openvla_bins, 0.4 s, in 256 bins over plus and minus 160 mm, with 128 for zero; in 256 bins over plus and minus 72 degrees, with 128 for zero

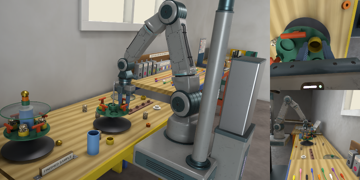R -62 81 1243, -7 95 30, 83 22 -52, 36. Base. Camera 570, 7 -95 -29

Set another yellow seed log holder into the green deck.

128 130 128 128 128 128 75 128 128 128
